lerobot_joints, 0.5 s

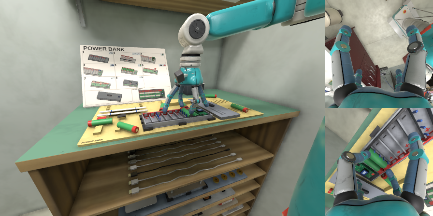R joints 73 91 -75 128 93 -76 77, 362 -357 43, 0 0 -100, 91 -41 0, 50, tips 0 -31 123, 75 0 122, 0 32 123, -80 0 120. L joints 141 72 -94 84 -49 115 -45, 387 290 431, 0 0 -100, 0 -100 0, 126, tips 0 73 123, 73 0 123, 0 -73 123, -73 0 123. Torso joints 344. Base. Head -41 21. Camera 148 -61 174, 70 -62 -35, -66 -75 0
{"right_j1.pos": 73.0, "right_j2.pos": 90.8, "right_j3.pos": -74.8, "right_j4.pos": 127.7, "right_j5.pos": 92.8, "right_j6.pos": -75.6, "right_j7.pos": 77.2, "right_grip.pos": 40, "right_thumb_x.pos": 0.0, "right_thumb_y.pos": -31.1, "right_thumb_z.pos": 122.8, "right_index_x.pos": 75.4, "right_index_y.pos": 0.0, "right_index_z.pos": 121.9, "right_middle_x.pos": 0.0, "right_middle_y.pos": 32.3, "right_middle_z.pos": 122.9, "right_ring_x.pos": -80.3, "right_ring_y.pos": 0.0, "right_ring_z.pos": 120.4, "left_j1.pos": 141.0, "left_j2.pos": 72.2, "left_j3.pos": -93.9, "left_j4.pos": 83.5, "left_j5.pos": -48.6, "left_j6.pos": 115.3, "left_j7.pos": -44.6, "left_grip.pos": 100, "left_thumb_x.pos": 0.0, "left_thumb_y.pos": 72.7, "left_thumb_z.pos": 123.1, "left_index_x.pos": 72.8, "left_index_y.pos": 0.0, "left_index_z.pos": 123.1, "left_middle_x.pos": 0.0, "left_middle_y.pos": -72.8, "left_middle_z.pos": 123.1, "left_ring_x.pos": -72.8, "left_ring_y.pos": 0.0, "left_ring_z.pos": 123.1, "t1.pos": 344.0, "forward.pos": 0.0, "left.pos": 0.0, "turn_left.pos": 0.0, "pan.pos": -41.3, "tilt.pos": 20.6}

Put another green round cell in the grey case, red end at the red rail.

{"right_j1.pos": 72.3, "right_j2.pos": 90.6, "right_j3.pos": -75.1, "right_j4.pos": 127.8, "right_j5.pos": 91.9, "right_j6.pos": -75.0, "right_j7.pos": 77.5, "right_grip.pos": 28, "right_thumb_x.pos": 0.0, "right_thumb_y.pos": -29.1, "right_thumb_z.pos": 122.3, "right_index_x.pos": 84.4, "right_index_y.pos": 0.0, "right_index_z.pos": 116.9, "right_middle_x.pos": 0.0, "right_middle_y.pos": 27.8, "right_middle_z.pos": 121.9, "right_ring_x.pos": -86.7, "right_ring_y.pos": 0.0, "right_ring_z.pos": 115.7, "left_j1.pos": 141.0, "left_j2.pos": 72.2, "left_j3.pos": -93.9, "left_j4.pos": 83.5, "left_j5.pos": -48.6, "left_j6.pos": 115.3, "left_j7.pos": -44.6, "left_grip.pos": 100, "left_thumb_x.pos": 0.0, "left_thumb_y.pos": 72.7, "left_thumb_z.pos": 123.1, "left_index_x.pos": 72.8, "left_index_y.pos": 0.0, "left_index_z.pos": 123.1, "left_middle_x.pos": 0.0, "left_middle_y.pos": -72.8, "left_middle_z.pos": 123.1, "left_ring_x.pos": -72.8, "left_ring_y.pos": 0.0, "left_ring_z.pos": 123.1, "t1.pos": 344.0, "forward.pos": 0.0, "left.pos": 0.0, "turn_left.pos": 0.0, "pan.pos": -41.4, "tilt.pos": 20.6}
